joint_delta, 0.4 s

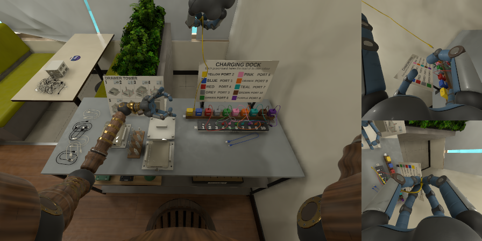R joints 41 111 -64 120 77 -93 131, 679 -74 692, 69 3 -72, 48 -77 42, 12, tips 0 -17 178, 15 1 179, 0 14 179, -14 -1 180. L joints 57 31 -73 86 129 -75 -10, 646 48 297, -3 -98 17, -98 -1 -21, 39, tips 0 29 163, 144 0 160, 0 -29 163, -146 0 157. Torso joints 511. Base. Head 0 54. Camera 111 1 886, 58 0 -81, 0 -100 0

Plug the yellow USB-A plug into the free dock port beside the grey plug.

R500499498500499501500488t500505498i495499498m497494497r507501497 L506436465491493523565501i503500497m500500500r500500500 B500500500 E500500
